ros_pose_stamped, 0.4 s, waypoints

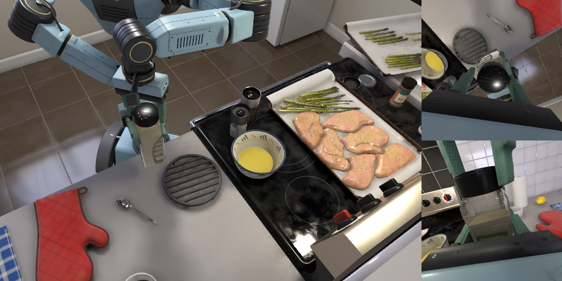R 492 244 191, 82 57 0, 57 -82 0, 63. L 480 237 267, 0 0 -100, -3 -100 0, 72. Camera 989 489 890, -60 -10 -79, -23 97 4
right_pose: {position: {x: 0.4925, y: 0.2439, z: 0.1915}, orientation: {x: -0.674, y: -0.214, z: -0.674, w: 0.212}}
right_gripper: {position: 0.0633}
left_pose: {position: {x: 0.4802, y: 0.2371, z: 0.2667}, orientation: {x: -1.000, y: 0.016, z: -0.002, w: 0.002}}
left_gripper: {position: 0.0718}

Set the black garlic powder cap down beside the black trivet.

right_pose: {position: {x: 0.4928, y: 0.2439, z: 0.1923}, orientation: {x: -0.674, y: -0.213, z: -0.674, w: 0.214}}
right_gripper: {position: 0.0542}
left_pose: {position: {x: 0.4802, y: 0.2371, z: 0.2667}, orientation: {x: -1.000, y: 0.018, z: -0.006, w: 0.002}}
left_gripper: {position: 0.0525}
